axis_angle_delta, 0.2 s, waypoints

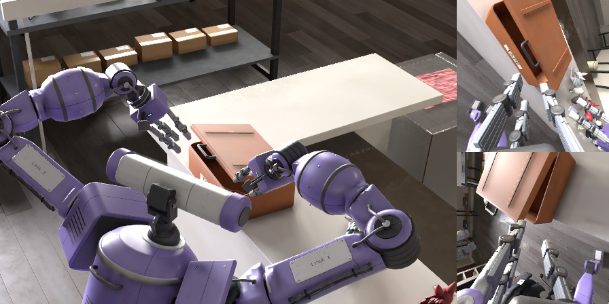R 458 88 1259, 21 65 -74, -18 -72 -68, 36. L 427 330 1307, 52 -30 -80, 60 -53 59, 27. Camera -681 -910 2378, 60 57 -56, 70 -72 2

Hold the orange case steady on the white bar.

right position: 1.8 0.9 -3.8; rotation: 0.92 -0.13 -0.37 6.7
left position: 2.1 0.5 -2.2; rotation: -0.48 -0.36 0.80 8.7
